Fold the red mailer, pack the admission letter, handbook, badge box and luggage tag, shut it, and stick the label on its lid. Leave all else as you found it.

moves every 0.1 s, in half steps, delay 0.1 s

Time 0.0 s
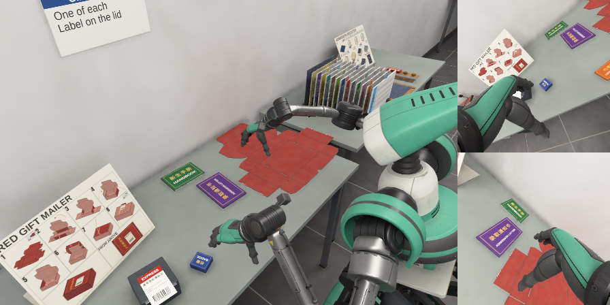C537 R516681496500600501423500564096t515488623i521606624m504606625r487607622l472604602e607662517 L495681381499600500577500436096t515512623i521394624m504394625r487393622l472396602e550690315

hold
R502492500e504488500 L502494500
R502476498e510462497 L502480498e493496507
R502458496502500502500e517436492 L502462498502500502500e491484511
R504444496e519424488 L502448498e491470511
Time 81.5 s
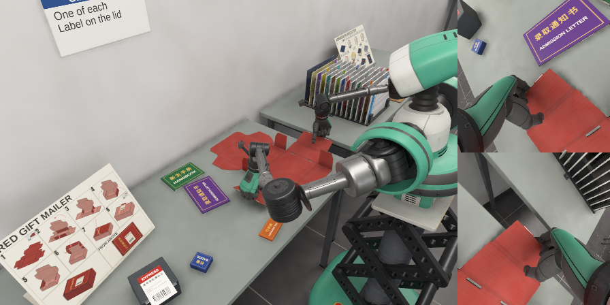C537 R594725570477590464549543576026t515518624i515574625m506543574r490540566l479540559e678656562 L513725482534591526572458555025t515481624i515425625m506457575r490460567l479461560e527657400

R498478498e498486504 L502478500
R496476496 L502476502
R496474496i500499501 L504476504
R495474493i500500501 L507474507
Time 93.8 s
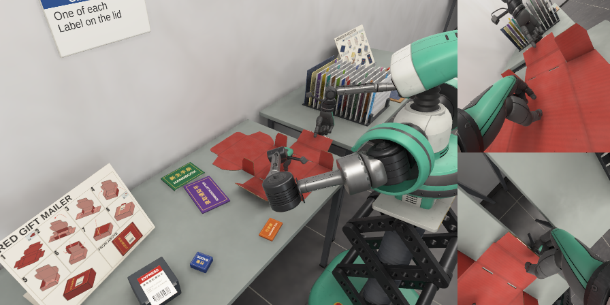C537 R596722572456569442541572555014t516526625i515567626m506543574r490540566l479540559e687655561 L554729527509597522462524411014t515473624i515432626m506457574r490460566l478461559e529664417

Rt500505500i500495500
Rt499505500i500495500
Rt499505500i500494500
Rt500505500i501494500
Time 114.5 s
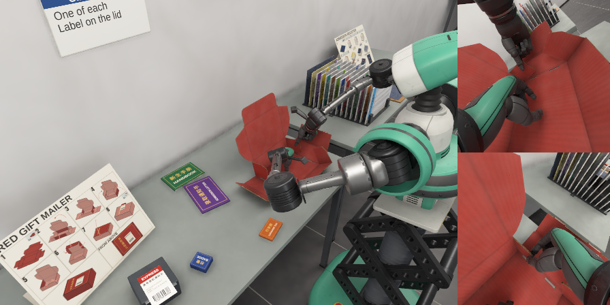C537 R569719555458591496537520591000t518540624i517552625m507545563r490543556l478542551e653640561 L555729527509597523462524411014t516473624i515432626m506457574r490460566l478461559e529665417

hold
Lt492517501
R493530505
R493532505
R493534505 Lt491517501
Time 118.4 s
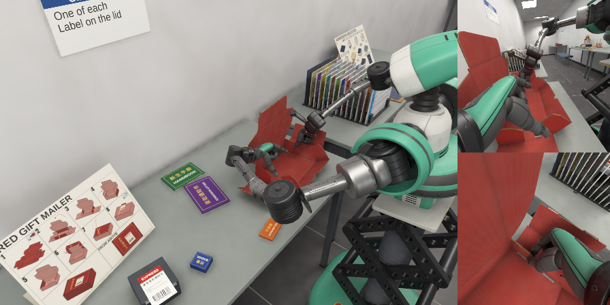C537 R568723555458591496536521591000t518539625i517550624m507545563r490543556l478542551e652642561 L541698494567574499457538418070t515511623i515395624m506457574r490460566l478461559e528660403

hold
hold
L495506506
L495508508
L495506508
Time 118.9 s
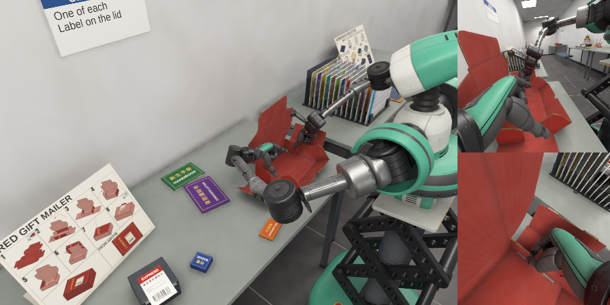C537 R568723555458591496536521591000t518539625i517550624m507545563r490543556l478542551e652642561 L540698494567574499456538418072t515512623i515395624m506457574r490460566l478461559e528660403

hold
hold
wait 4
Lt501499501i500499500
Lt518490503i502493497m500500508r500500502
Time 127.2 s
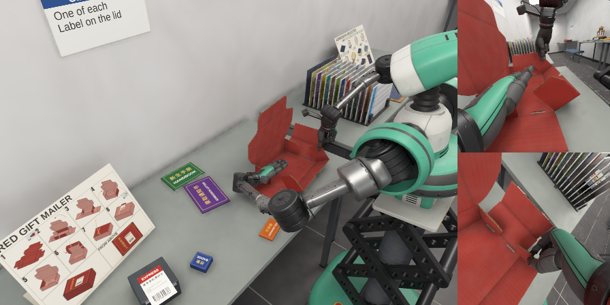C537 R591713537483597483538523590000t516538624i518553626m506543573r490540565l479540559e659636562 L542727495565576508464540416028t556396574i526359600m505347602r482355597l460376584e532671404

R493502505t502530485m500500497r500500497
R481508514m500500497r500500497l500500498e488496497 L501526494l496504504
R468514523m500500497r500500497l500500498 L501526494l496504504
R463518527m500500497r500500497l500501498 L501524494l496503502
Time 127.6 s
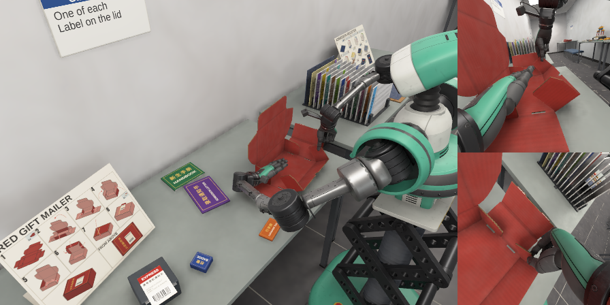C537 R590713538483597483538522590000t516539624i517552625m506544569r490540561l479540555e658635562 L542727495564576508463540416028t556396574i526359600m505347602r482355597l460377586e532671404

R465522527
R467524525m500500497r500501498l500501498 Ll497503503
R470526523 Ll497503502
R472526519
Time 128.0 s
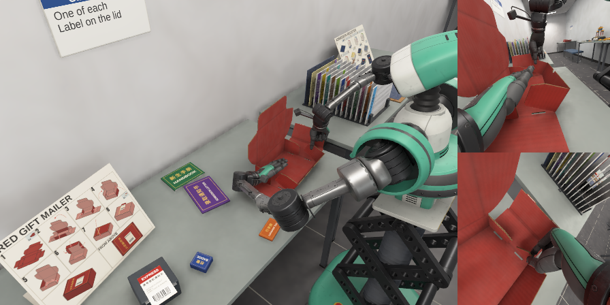C537 R583716543483597483538522590000t517539624i517551625m506544566r490540558l479541553e654636561 L542726496565576508463540416028t556396574i526359600m505347602r482355597l460379587e532671405

R476526518t501530484m500501498r500501498l500501499
R479526514 Ll497502501
R483526514
R485522513t500530485i506472484r499502499 Li500500499l498501501
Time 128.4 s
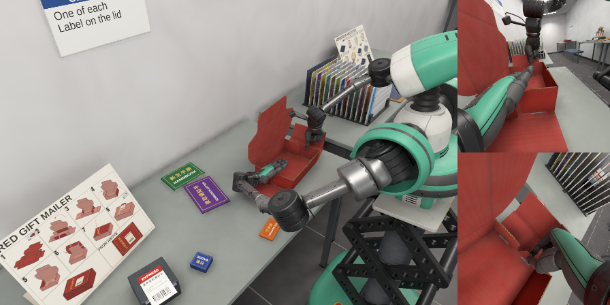C537 R579719546483597483538522590000t518539624i517551625m506544563r490542556l478542551e651639561 L542727495565576507463540416028t556396574i526359600m505347602r482355597l460379586e532671404

R489518509
R491514505 Li500500499
Li501496495
Ll497503504
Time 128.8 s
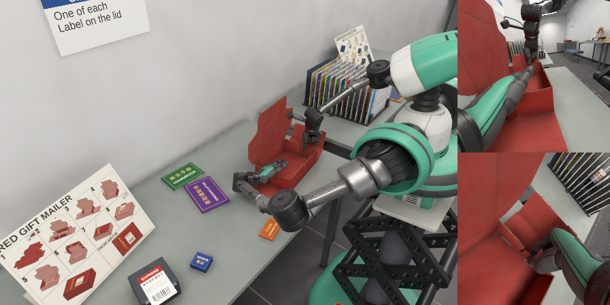C537 R577721547483597483538522590000t518539624i517551625m506545563r490543556l478542551e650640560 L542727495565576508464540416027t556396574i526362603m505347602r482355597l460377584e532671404

hold
Rt499530485 L500526496i500496495
Ll498505505
L501526494l498506506
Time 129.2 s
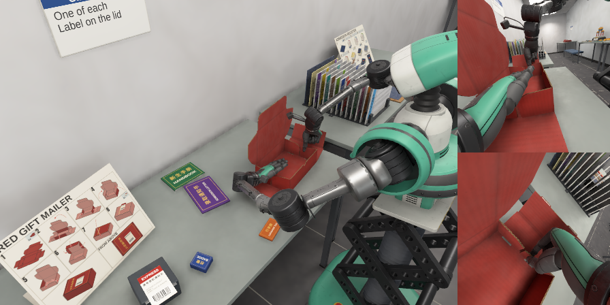C537 R577721547483597483538522590000t518539624i517551625m506545563r490543556l478542551e650640560 L542726495565576508463540416028t556396574i526360601m505347602r482355597l460377585e532671405

Ll497505504
R496512504 Ll497502501
R496514504 Ll497501500
Ll497501500
R496514504t498530485 Ll497501501
Ll497501501
Ll497501501
hold
L500526498
Ll497504504
Ll497504505
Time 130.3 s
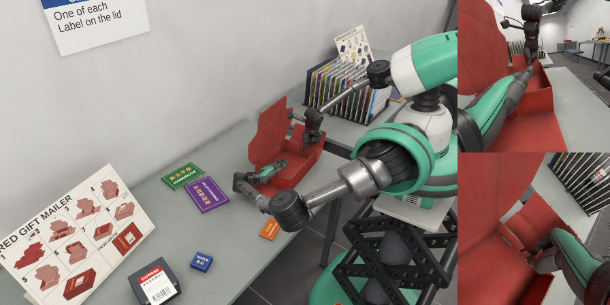C537 R577722547483597483538522590000t518539624i517551625m506545563r490543556l478542551e650640560 L542727495565576508464540416028t556396574i526359600m505347602r482355597l460376583e532672404

R496516504t497530485 L498526496489500489500
L496534498494500497500l497503503
L496542500501498506500l497504504
L494546501507498513500l497504504
L494546501509498515500l497504505
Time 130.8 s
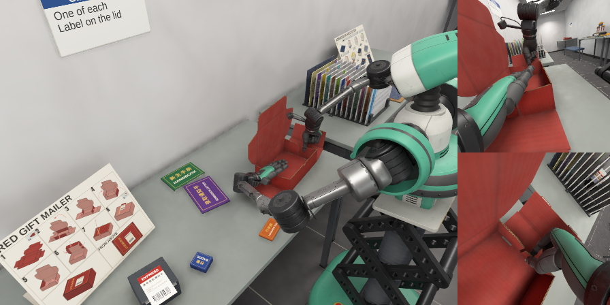C537 R577722547483597483538522590000t517539624i517550625m506545563r490543556l478542551e650640560 L541728496560579512461542418028t556396574i526359600m505347602r482355597l460377585e532672403

L492546503509500515500
L492546503509500515500
L492546501507500511500l498503503e506510501
L492544501505498509500l499503503e504508502
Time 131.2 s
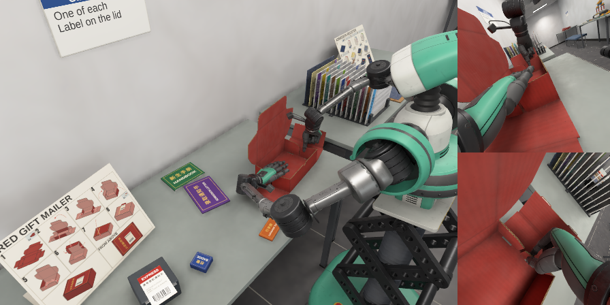C537 R577722547483597483538522590000t517539624i517550625m506545563r490543556l478542551e650640560 L539732498544587524453545424028t556396574i526359600m505347602r482355597l459377586e533673400

hold
Rt496531484 Lt499501502
L500534496493500493500l500502503
R496516504 Ll501502502
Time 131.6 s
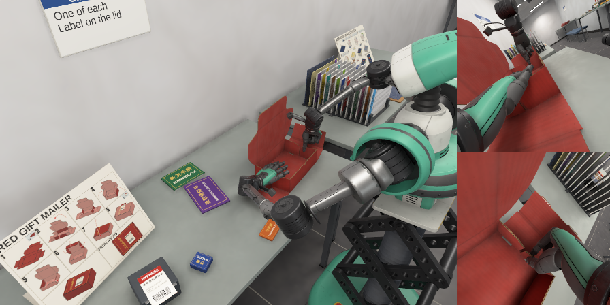C537 R577722547483597483538522590000t517539624i517550625m506545563r490543556l478542551e650640560 L538734498538588529450546426027t555395572i526359600m505347602r482355597l458378586e533672399

R496516504500500498500 Lt500502504l501502502
Lt500502504
Lt500503505
hold
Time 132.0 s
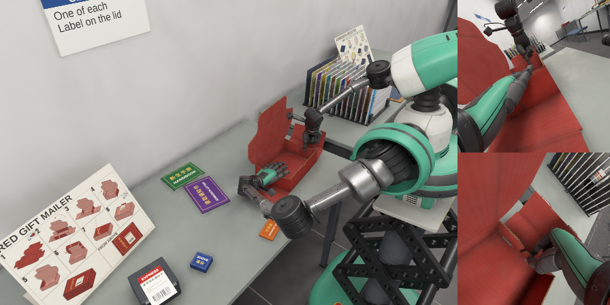C537 R577722547483597484538522590000t517539624i517550625m506545563r490543556l478542551e649640560 L538734498538588529450546426027t555395573i526359600m505347602r482355597l460378586e533672399

L498532496
Lt500503505
L498532496l500501501
L498530496
hold
R498516504
Ll499501501
hold
Rt498524490i504478489
R496508504t498508497i501492497
R496502502t500499500i500501500
R496500502500502500500t500499500i500501500 Lt499502504
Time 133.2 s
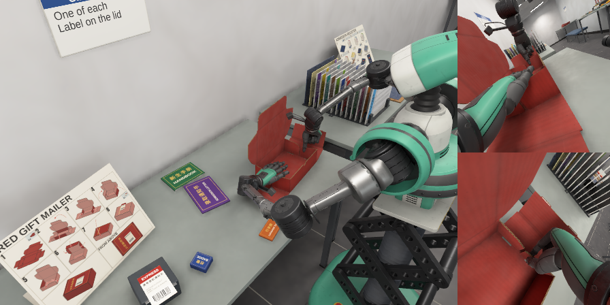C537 R577721547484597483538522590000t517537624i517551625m506545563r490543556l478542551e649640560 L538734498539588528451546426028t556396574i526359600m505347602r482355597l460378585e533672399

R496496502t500499500i500502500
R496478502t500499500i500502500 Li500501500
R496454502t500499499 L500530496
R496428502t499493500i499509500m500499503r500499502l500499501e512462503
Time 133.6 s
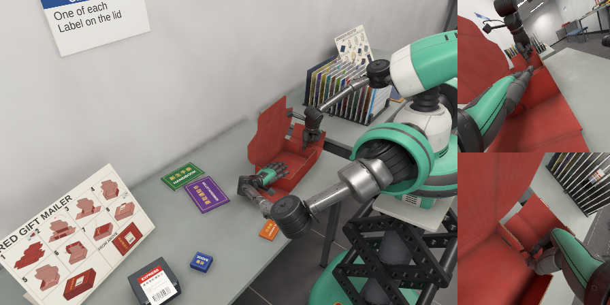C537 R577718547483597484539522589000t517535624i517554625m506545563r490543556l478542551e650639560 L538734498539588528451546426027t556396574i526361602m505347602r482355597l460378585e533672399

R496414502t498488500i498515500m500497504r500498506l501498505e510454501 Lt498502504i501495494
R496412502t498485500i498518500m500499507r500499504l500499503 Ll499501501
R498426502t499491500i499512500m500500504r500497504l501499505 Lt498501504
R496454502m500500503r500498504l501499504
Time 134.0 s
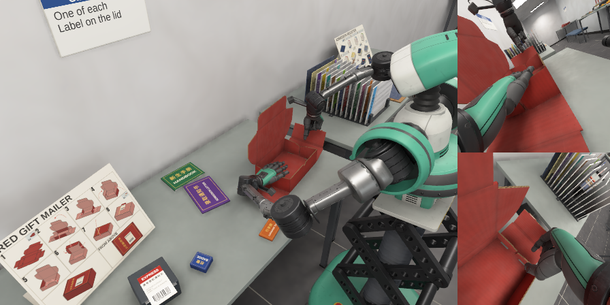C537 R577701547483597484539522589019t515522624i515570625m507543569r490541560l478540555e653631561 L538734498539588528451546426028t555396575i527360601m505347602r482355597l460378585e533672399

Rm500501504
Rm500501504l500500502 L498530496t497502505i500497496l499501502
Rr500500502l500500501 Lt498502505
Ll499501502
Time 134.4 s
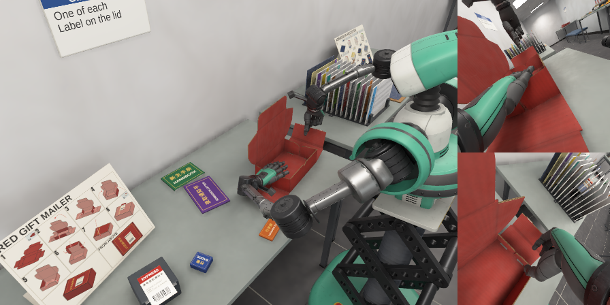C537 R577697547483597484539522589024t515520624i515574625m507544573r490539564l479539559e653629561 L538734498539588528451546426028t556397575i526360601m505347602r482355597l460377585e533672399

Rr500501501 Ll499503503
L498530496t499502503l500504504
R494504503 Ll499501501
Lt498501502l499499498
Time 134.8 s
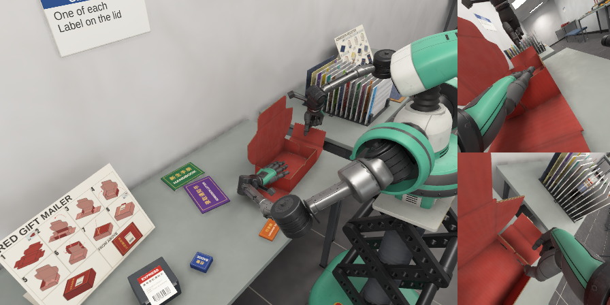C537 R577697547483597484539522589024t515520624i515574625m507544574r490540566l479539559e653629561 L538733499538588528450546427029t556397576i526360601m505347602r482355597l460380588e533672399

Lt498500502
Lt497500502l499499498
Lt498500502
Ll499499498
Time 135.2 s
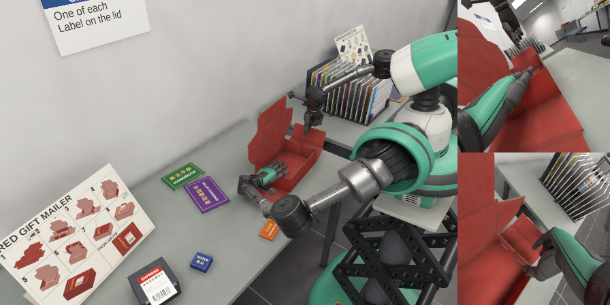C537 R577697547483597484539522589024t515520624i515574625m507544574r490540566l479539559e653629561 L538733498538588528450546427028t555396575i526360601m505347602r482355597l460378587e533672399

Lt499501502l499499498
Lt500501502l499499498
Rt500499500i500502500m500500501 Lt499501502l499499498
Rt500492501i501509501m499499510r500500503l501499501 Ll499499498
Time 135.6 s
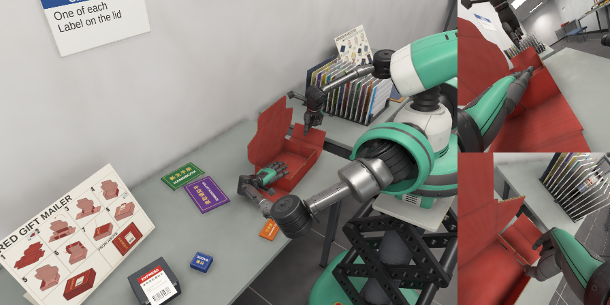C537 R577697547483597484539522589024t515520624i515574625m507544574r490540566l479539559e653629561 L538733498538588528450546427028t556396575i526360601m505347602r482355597l460377586e533672399

Rt500481502i502519502m498512533r499502527l502497513 Ll499500497
Rt500476500i504523500m498542547r497528551l499509538
Rt500477497i503518498m498555537r497556549l494542546 Lt499501502
Ri504512497m500543515r499555526l491566525 L500526496l500501500
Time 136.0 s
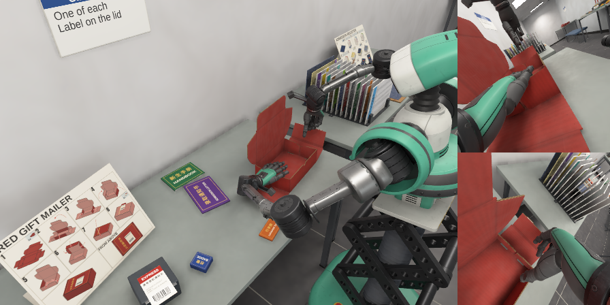C537 R577697547483597484539522589070t515498626i518597626m504569619r488554610l479541590e653629561 L538734498539588528451546426027t555396574i526359601m505347602r482355597l460377583e533672399

Rm500522501r500537504l492552503 Ll500501500
Rm500512499r500518498l499524494 Lt499502504l500501501
Rm500507500r500509498l501507496
Ri500501500 Ll499500502
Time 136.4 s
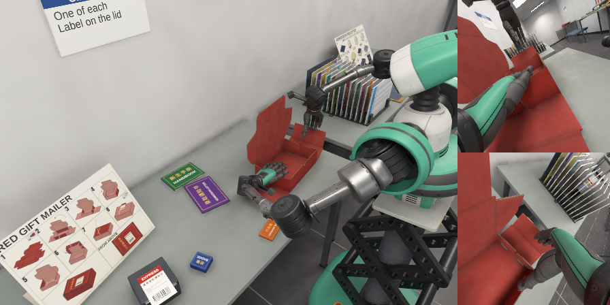C537 R577697547483597484539522589096t515488623i521605624m504605625r487605622l471602604e653629561 L538734498539588528451546426027t555396573i526359601m505347602r482355597l460377582e533672399

Rl500502499
Rl500500501 L500526496t499502504
Rl500500501 L500528496l500501502
Ll500502503
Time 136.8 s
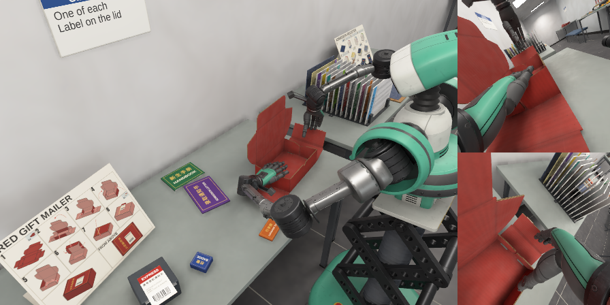C537 R577697547483597484539522589096t515488623i521606624m504606625r487607621l472604603e653629561 L538734498539588528451546426028t555396574i526359601m505347602r482355597l460376583e533672399

Rl500501500
Lt499502504l499502503
Ll499502503
hold
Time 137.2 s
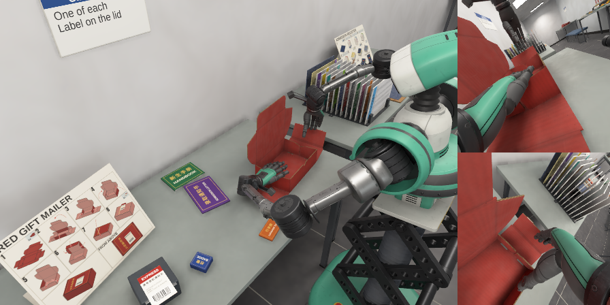C537 R577697547483597484539522589096t515488623i521606624m504606625r487607621l472604602e653629561 L538734499539588528451546426028t556396574i526359601m505347602r482355597l460376584e533672399

Ll499503504
hold
hold
hold
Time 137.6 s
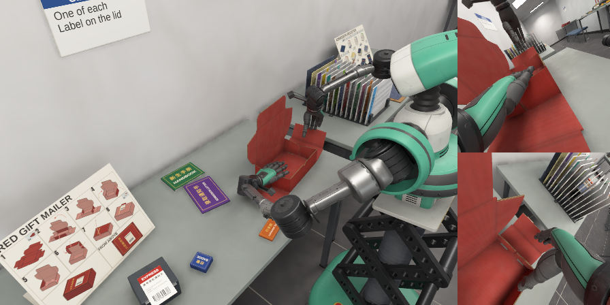C537 R577697547483597484539522589096t515488623i521606624m504606625r487607621l472604602e653629561 L538733499539588529450546426028t556397575i526359601m505347602r482355597l460377585e533672399

Ll500503503
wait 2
Lt498501502l500501500
Ll499500500
hold
Lt498501503l500501502
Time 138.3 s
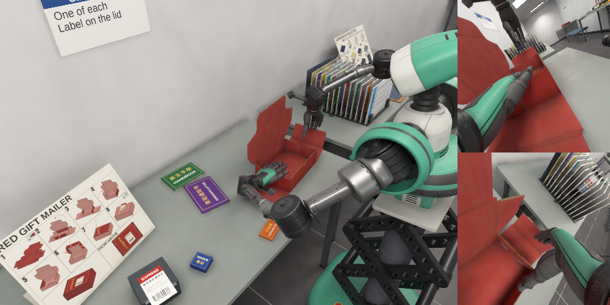C537 R577697547483597484539522589096t515488623i521606624m504606625r487607621l472604602e653629561 L538734499539588528451546426028t554396574i526359600m505347602r482355597l460377585e533672399

Ll500501502
hold
hold
Lt500501502l499504504
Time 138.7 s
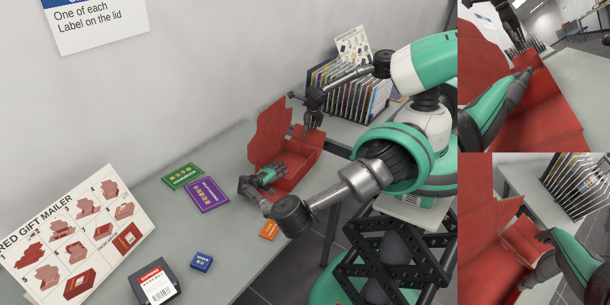C537 R577697547483597484539522589096t515488623i521606624m504606625r487607621l472604602e653629561 L538734499538588529450546426028t554396574i526359600m505347602r482355597l460378586e533672399

hold
Lt500501502
Lt500502502l499500500
hold
Lt500502503l500500499
Lt500501503
Lt501502503l500501501
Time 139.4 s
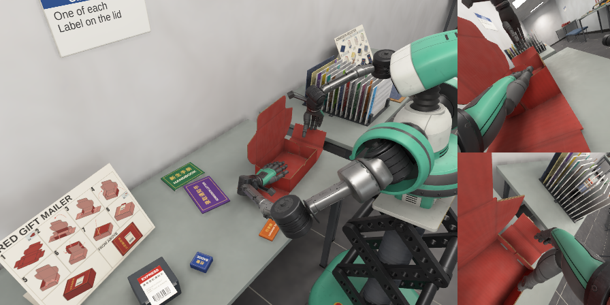C537 R577697547483597484539522589096t515488623i521606624m504606625r487607621l472604602e653629561 L538734499539588528451546426028t554396574i526359600m505347602r482355597l460377585e533672399

Ll499500500
Lt500502503
Lt499502504l499501501
Ll499502503
hold
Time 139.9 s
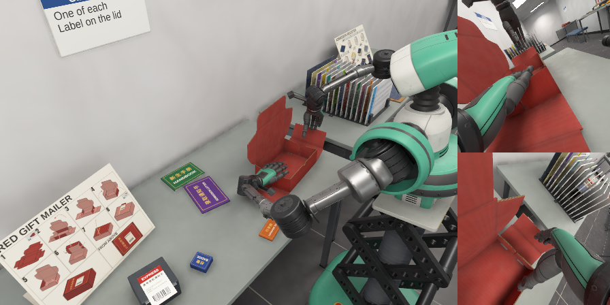C537 R577697547483597484539522589096t515488623i521606624m504606625r487607621l472604602e653629561 L538734499539588528451546426028t555396574i526359600m505347602r482355597l460376583e533672399

hold
Li500501500
Ll499503503
hold
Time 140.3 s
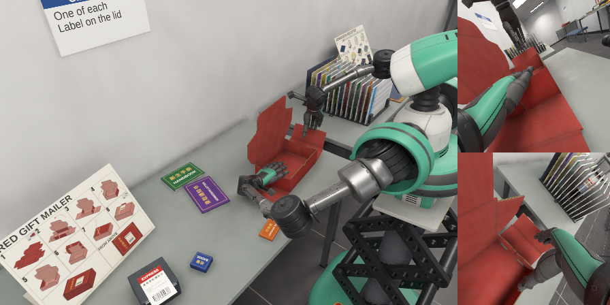C537 R577697547483597484539522589096t515488623i521606624m504606625r487607621l472604602e653629561 L538734499539588528451546426027t555396574i526361602m505347602r482355597l460377584e533672399

Li501495494
Ll500502502
Lt499502503
Lt498501503l500501502
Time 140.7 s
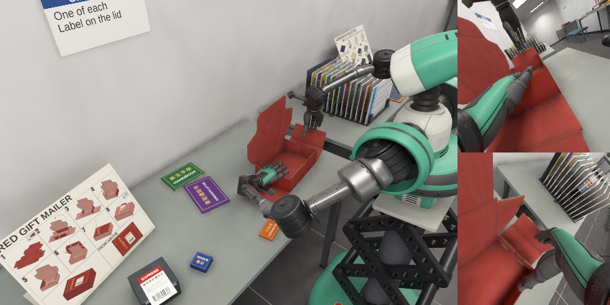C537 R577697547483597484539522589096t515488623i521606624m504606625r487607621l472604602e653629561 L538734499539588528451546426027t554396574i527360601m505347602r482355597l460378586e533672399

Lt497501503
Lt496501503i500497496l499501502
Ll499501501
Lt496500503l499503503
Lt498500502l500505505
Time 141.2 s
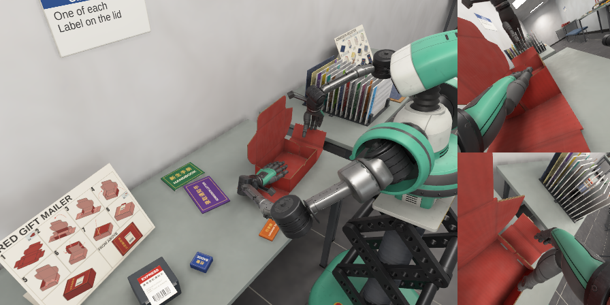C537 R577697547483597484539522589096t515488623i521606624m504606625r487607621l472604602e653629561 L538733499538588529450546426027t551396575i526360601m505347602r482355597l460377585e533672399

Lt497500502l499501500
Lt498500501
Ll499498496
Ll499498497
Ll500498497
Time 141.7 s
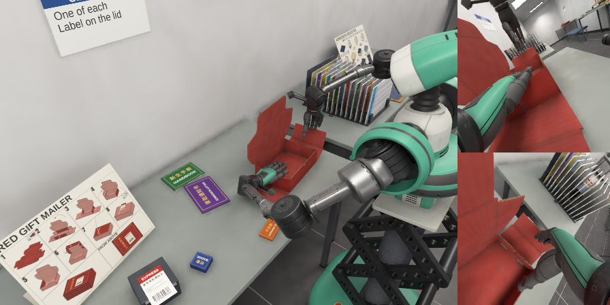C537 R577697547483597484539522589096t515488623i521606624m504606625r487607621l472604602e653629561 L537733499538588529450546427027t552395574i526360601m505347602r482355597l460379587e533672399

Ll500499497
Ll500499497
Ll499499497
R499502506t500504501i500496501m500496500r500496500l500497502 Ll499499497
R506500519 Ll499499496
R513498529498502502500t500507501i500493501m500496500r500496500 Ll499499496
R517498534498504504500m500495500r500495500l501497502 Ll499500497
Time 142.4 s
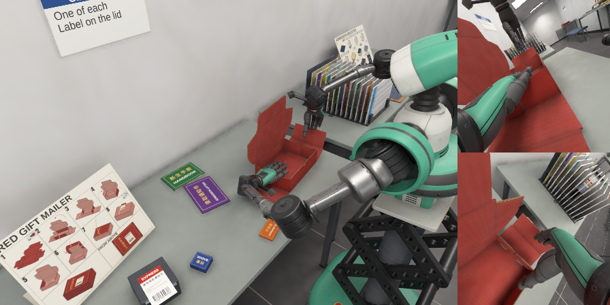C537 R578697549483597484539522589096t515491624i521603625m504603625r488604622l472602604e654629561 L537734498538588529450546426027t552395574i526360601m505347602r482355597l460376584e533672399

R519498534498504504500t500509502i500496501m500498500r500493500l501495502
R519496534498502502500t500501500i500499500m500499500r500499500l501500500 Ll499500500
R517496534498502502500t500503500i500496500m500495500r500496500l500498501 Lt497502504l499501501
R517498534498504504500r500495500l500494503 Ll499501502
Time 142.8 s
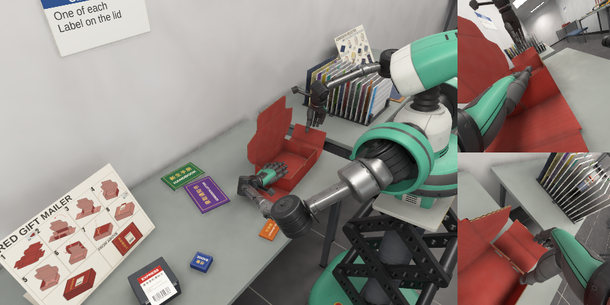C537 R582696555480596483541524588085t515499625i521597626m504600625r488598622l473598605e662630563 L538734498539588528451546426026t552394573i526360601m505347602r482355597l460375581e533672399

R517498534498504504500t500506500i500493500m500492500r500491500l500492503e532494503 Lt498502505l500501503
R517498534498504502500t500503500i500496500r500495500l500493503 Ll500501503
R517496534498502502500t500507500i500493500m500492500r500495500 Ll500502503
R517498534496502502500t500509500i500496500m500495500r500495500l500494501 Ll500502503
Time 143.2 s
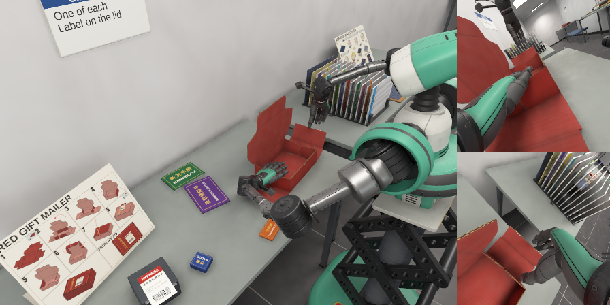C537 R586695562477596482542526587074t515502625i521590626m504592625r488590622l472591608e669629563 L538734498539588528451546426027t553395574i526359601m505347602r482355597l460375582e533672399

R517498534498504504500t500510500i500493500m500492500r500491500 Lt497502504l500503504
R519500536498504504500t500508500i500496500m500495500r500495500l500497500 Ll500503504
R524510543496502504500t500502500i500496500m500495500r500495500l500497500 Ll500502502
R533530553491502505500t500502500i500495500m500495500r500495500l500496500 Lt498501503l499502502
